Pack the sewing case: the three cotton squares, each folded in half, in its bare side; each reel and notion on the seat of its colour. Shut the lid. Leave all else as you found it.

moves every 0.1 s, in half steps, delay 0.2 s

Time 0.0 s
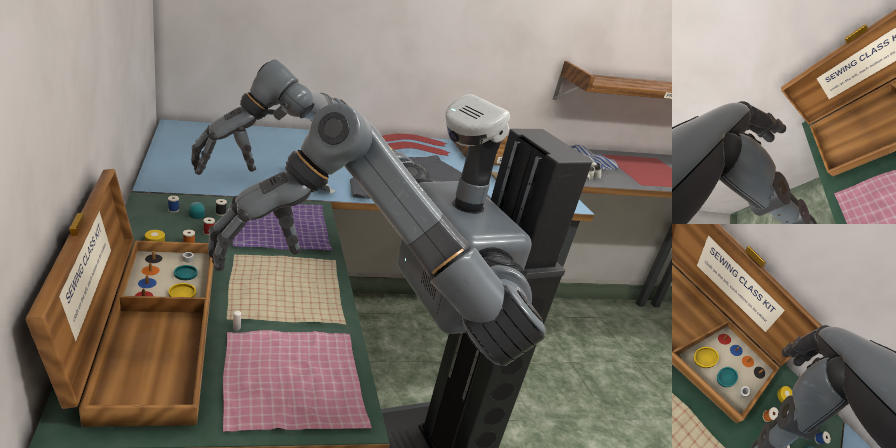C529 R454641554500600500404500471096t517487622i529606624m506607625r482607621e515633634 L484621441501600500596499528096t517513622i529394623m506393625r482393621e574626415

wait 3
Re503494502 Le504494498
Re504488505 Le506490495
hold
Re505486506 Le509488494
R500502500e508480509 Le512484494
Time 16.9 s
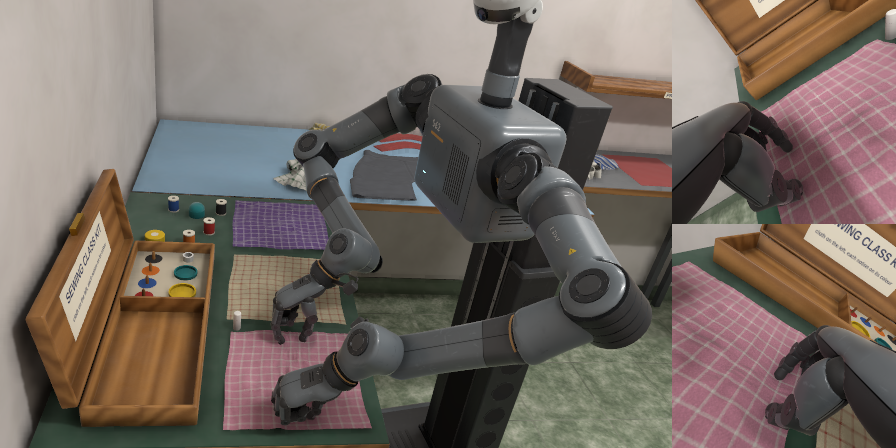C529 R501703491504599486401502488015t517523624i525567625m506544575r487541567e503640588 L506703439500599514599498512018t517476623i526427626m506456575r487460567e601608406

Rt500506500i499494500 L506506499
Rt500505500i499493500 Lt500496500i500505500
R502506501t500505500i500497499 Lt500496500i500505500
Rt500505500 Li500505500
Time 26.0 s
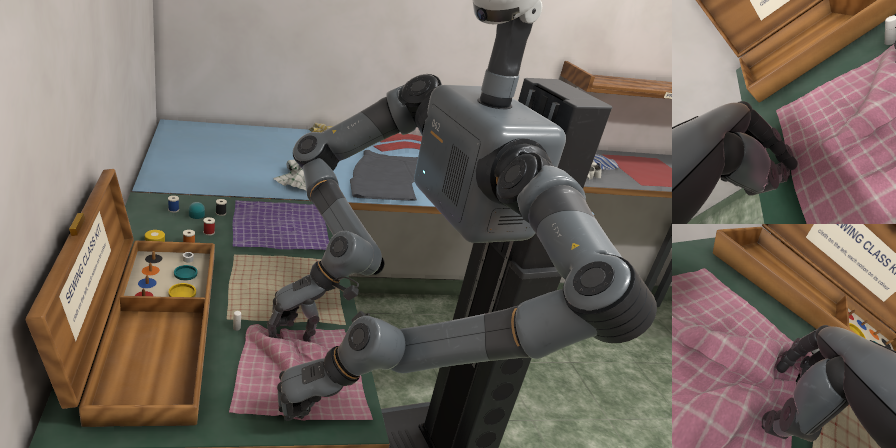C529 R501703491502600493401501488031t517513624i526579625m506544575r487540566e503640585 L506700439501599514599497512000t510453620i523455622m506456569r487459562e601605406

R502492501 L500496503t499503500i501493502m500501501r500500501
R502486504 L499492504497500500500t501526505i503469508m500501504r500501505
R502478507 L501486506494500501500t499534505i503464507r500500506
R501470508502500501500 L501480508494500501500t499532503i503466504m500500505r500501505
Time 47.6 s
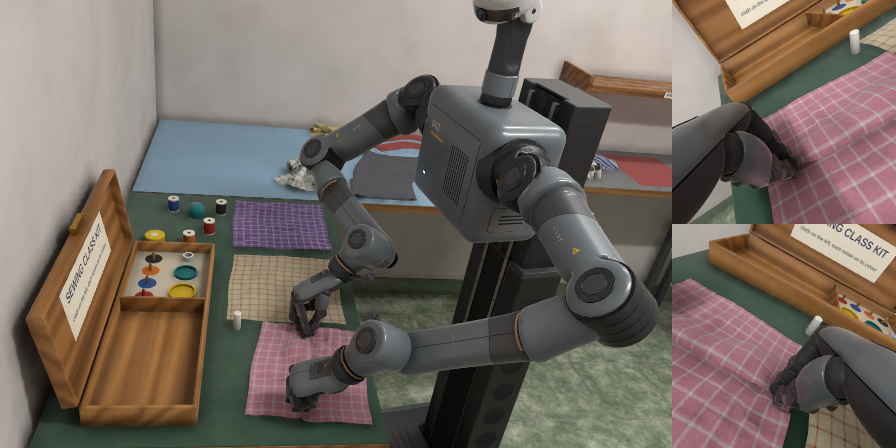C529 R509703495503598479400501494000t515541624i523547624m506552625r487540559e508645594 L510702447501598520600498503000t516457624i524450625m506452624r487460560e603607406

hold
Rr500501499
Rr500502499 Lr500499499
hold
Lr500499499
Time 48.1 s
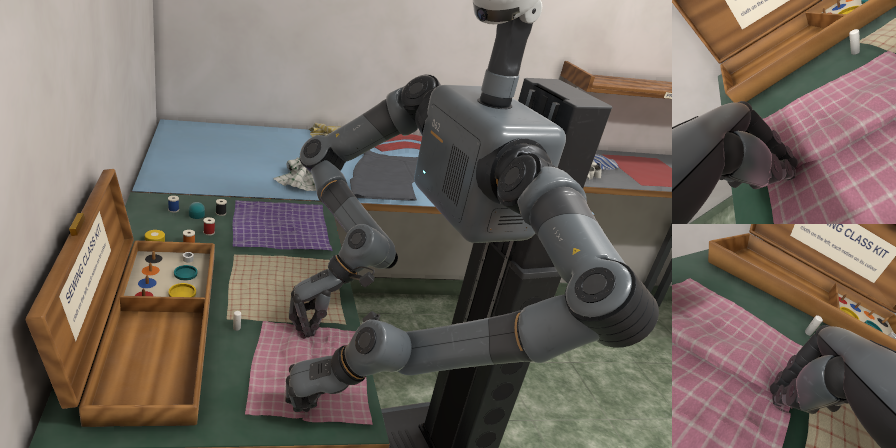C529 R509703495503598479400501494000t515541624i523547624m506552625r486543556e508645594 L510702447501598520600498503000t516457624i524450625m506452624r487458557e603607406

Lr500499499
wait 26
R500498500 L501498498
R500494500 L501494498
R498488499 L500486500
R498482499 L499482502i499512495
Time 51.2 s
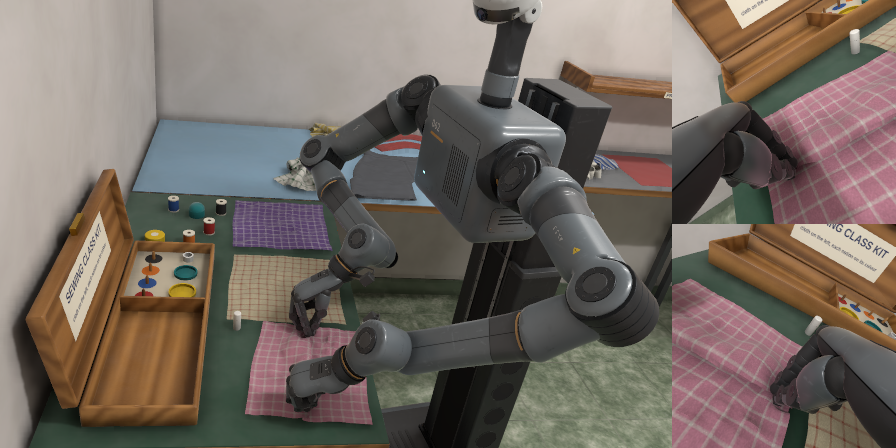C529 R509702495503598479400501494000t514541624i523547624m506552625r486543556e508645594 L510702446502598520600498503000t516458624i524450625m506452624r486457556e603606406

R500480500 L499480502
R500478500 L500478500
R500478500 L500478500
R500482500 L500482500t501500499i500499499m500497500r500501503
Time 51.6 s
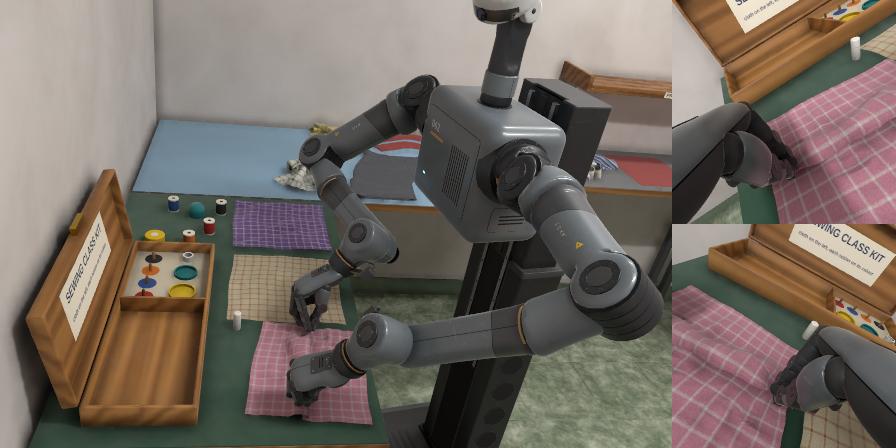C529 R509698495503598479400501494000t514541624i523547624m506551625r486543556e507644594 L510698447502598521600498503000t516457624i524450625m506452624r486457556e603603406

R500490500 L500490500t501501499i500498500m500496500r500502506
Lt500501499r500502507
Lt500497499i500501500m500499500r500501506
Lt500495499i500503499m500501500r500500502
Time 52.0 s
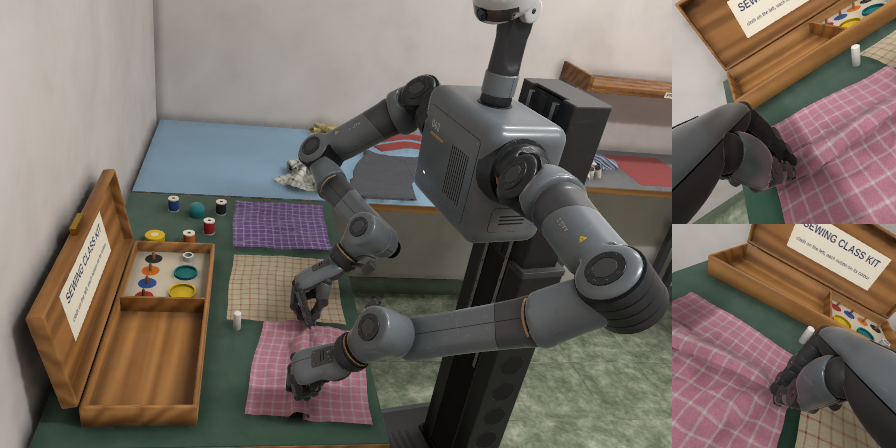C529 R509695495503598479400501494000t514541624i523547624m506551625r486543556e507644594 L510695447502598521600498503000t516459624i524447625m506449624r487459561e604601406

hold
Lt500505500i501494500m500493501
L502500501t500522501i502480502m500478502r500500502
L502500501499498502500t501531500i503473500m500469500r500501503
